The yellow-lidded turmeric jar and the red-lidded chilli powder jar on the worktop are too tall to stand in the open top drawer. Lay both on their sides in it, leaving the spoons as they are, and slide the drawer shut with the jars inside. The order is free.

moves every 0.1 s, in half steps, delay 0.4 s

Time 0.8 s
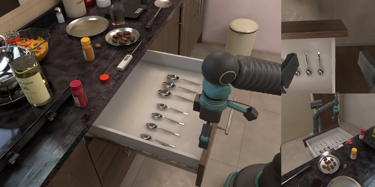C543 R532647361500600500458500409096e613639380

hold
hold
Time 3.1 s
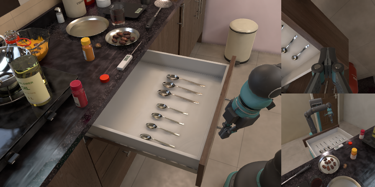C543 R548658367476596511539520410000e647633390

R509528511517466504500
R506530512517468504500
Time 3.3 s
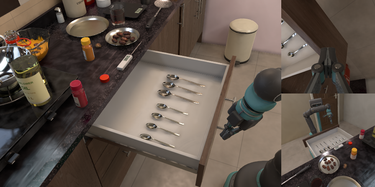C543 R549661368473595513549525417000e651634392

R504530512517468504500
R499530512517468504500
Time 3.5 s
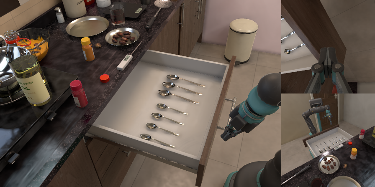C543 R551664369469594515559531425000e655635393

R493526510515472503500
R486522512513476502500
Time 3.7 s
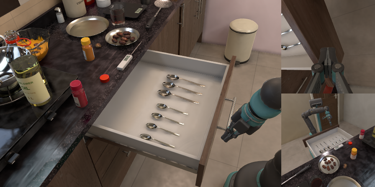C543 R551667371466592516567536435000e658636395

R478514514510484503500
R471510516506490502500
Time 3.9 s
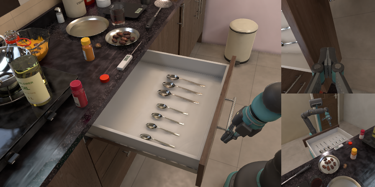C543 R552671372462591518573541446000e661637396

R459504520
R447500523
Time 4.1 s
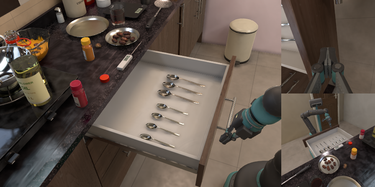C543 R551674373460590519578544456000e663637397

R432500530502500501500
R427500534
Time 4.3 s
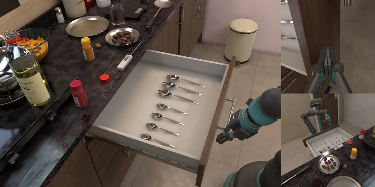C543 R548675375458588520580547462000e663637396

R427500534
R431500532
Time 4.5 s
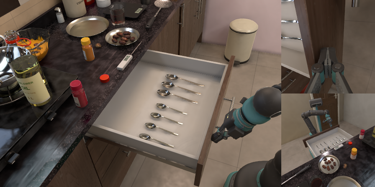C543 R544675377458589519580546463000e661637394

R443500525
R456500520
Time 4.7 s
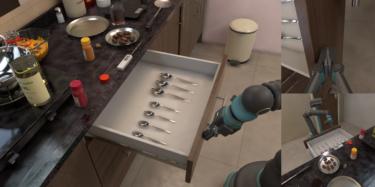C543 R537675380458588520580547463000e656635390

R474500513
R485498507
